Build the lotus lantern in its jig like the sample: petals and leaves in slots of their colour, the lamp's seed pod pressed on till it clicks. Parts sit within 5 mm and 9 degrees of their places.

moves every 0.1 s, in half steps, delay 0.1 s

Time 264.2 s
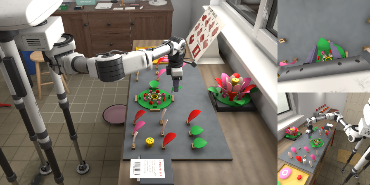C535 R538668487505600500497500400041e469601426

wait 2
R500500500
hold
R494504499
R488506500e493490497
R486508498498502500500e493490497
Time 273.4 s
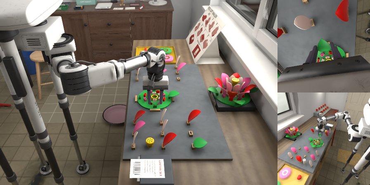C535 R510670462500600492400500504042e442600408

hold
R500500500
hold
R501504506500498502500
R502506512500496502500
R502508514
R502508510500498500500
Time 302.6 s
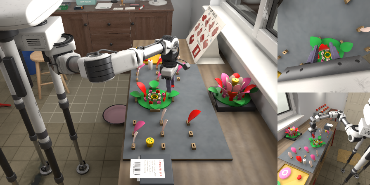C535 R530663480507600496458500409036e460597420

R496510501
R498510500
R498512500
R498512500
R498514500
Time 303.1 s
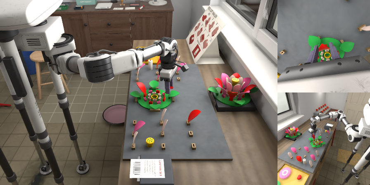C535 R529666480507600496458500409036e460597419

R498516500
R500512500
R500508500
hold
hold
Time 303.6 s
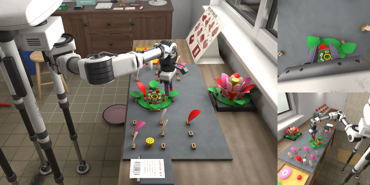C535 R529669480507600496458500409036e460599419

hold
R500500500500500500512
hold
hold
hold
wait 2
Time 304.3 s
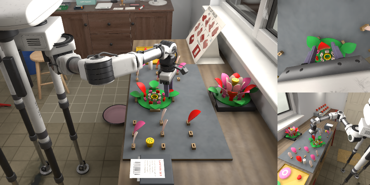C535 R529669480507600496458500409048e460599419

R500494500
R500482500
R500468500
R500456500e495476505
R505460493500496502500e492476503
R513474480500494502500
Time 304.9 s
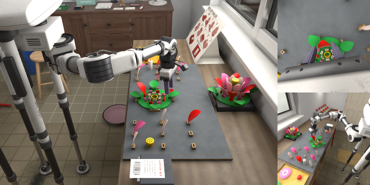C535 R529663480507600496458500409048e460596419

R524492460500488502500
R537498440500482502500
R546500420501478504500
R555500408501476504500e501520494
R558500404501474504500e510520500
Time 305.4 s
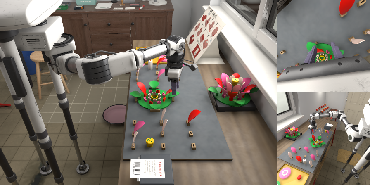C535 R536660468505600497469499405048e459598418

R558500402501472504500e515516506
R553500411501474504500
R547500424498478502500
R534502444498484500500
R521506466498490500500
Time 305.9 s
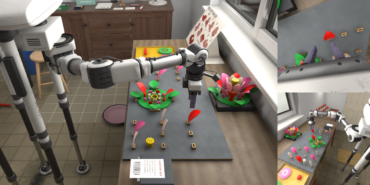C535 R550660445501600499491499400048e462603419

R510512484
R503518495
R500518500
R500510500
hold
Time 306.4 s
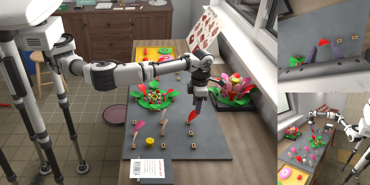C535 R552663440500600498496498400048e464606420

hold
R500506500500500502507
R502516500
R502530500e504508501
R502538502500498502500
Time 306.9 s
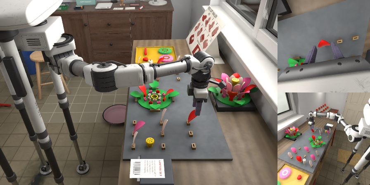C535 R553666440500600498495498400048e465607420

R500532502
R500522500
R500510498
hold
hold
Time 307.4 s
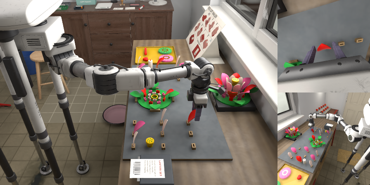C535 R553672440499600499496498400055e465610420

hold
R500500500500500500478
hold
hold
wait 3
R500494500
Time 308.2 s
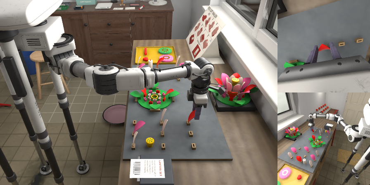C535 R553672440499600499496498400037e465610420

R500484500
R498464502500502500500
R498442502500504500500
R487436508500514500500e488462500
R470448517500532498500e476460490
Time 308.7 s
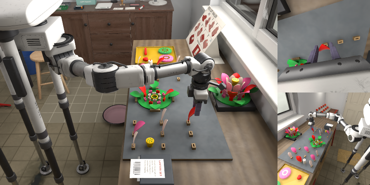C535 R553665440499600498495498400036e465607420

R448468530500558498500e458462478
R428486544500582498500e447466472
R413498552500600498500e439464471
R403500556500610498500e440456477
R400500558498614498500e443448487
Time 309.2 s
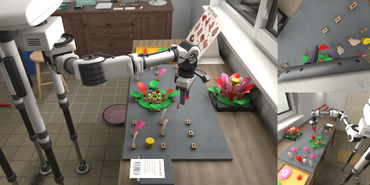C535 R538657449501600498443499418036e454597415

R400500558498614498500e447442496
R400502558498612500500e458470492
R401502556496608503500e474524478
R414502548496594503500e488548474
R435502536498574502500
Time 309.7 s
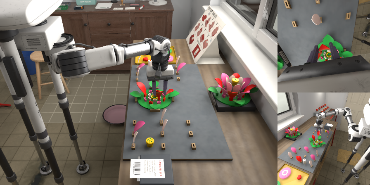C535 R513657463500600494400500503036e442589411

R457504525498550502500
R478512514498526502500
R495522505500510500500
R500528500
R500522500
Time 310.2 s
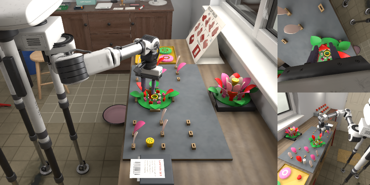C535 R503660469497600493409500541036e441592410

R500512500
hold
R500500500
hold
R500500502
R503504506502500502500
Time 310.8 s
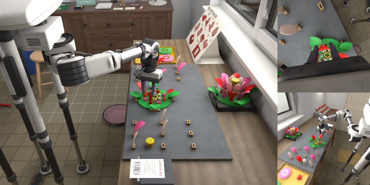C535 R503663469497600493409500541036e441594409

R503506508
R503508508
R503508504
R502510502
R500510502502500500500
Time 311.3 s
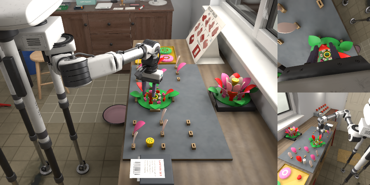C535 R504664470496600494409499541036e443595410

R500512502
R500514502
R500516502
R500514500
R500510500
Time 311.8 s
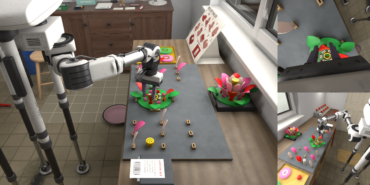C535 R504668471496600495409499541036e443597409

hold
hold
hold
R500500500500500500512
hold
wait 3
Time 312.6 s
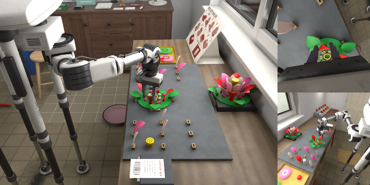C535 R504669471496600495409499541044e444597409

hold
R500494500
R500484500
R500468500
R500452500500498500500e493472507
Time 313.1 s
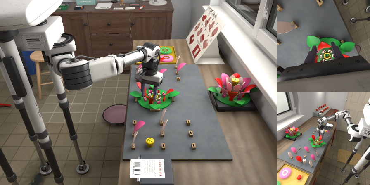C535 R504667471496600495409499541048e443597409

R500454510500492500500
R498470527500482500500
R498486551500466500500
R496496576502448500500
R493500596502436500500e564508533
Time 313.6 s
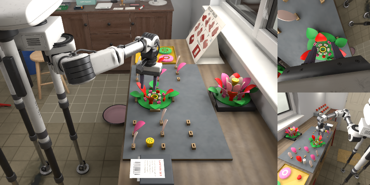C535 R503658478497600494403499525048e445593411

R492500606502428500500e574508543
R493500612502424500500e579510552
R492500615504422501500e580514558
R491500613504422501500e577514565
R491500613502422502500e578518573
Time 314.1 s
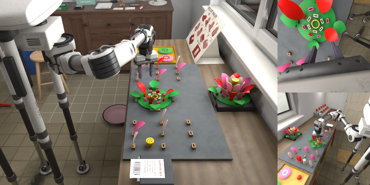C535 R501659506500600496408498460048e464595423

R492502615502422502500e575516579
R494500614504422501500e570518586
R491500613502424502500e563514589
R491500611502424502500e557516594
R492500603502430502500e546514590
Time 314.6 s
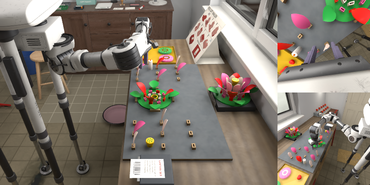C535 R499659535500600497455498411048e483599445

R494500588502440502500
R496504563502456500500
R498510539502474500500
R500518516500488500500
R501522506
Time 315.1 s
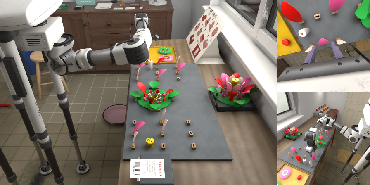C535 R498660552500600498495498400048e491603463

R500520500
hold
hold
R500500500
hold
R500504500502500500507
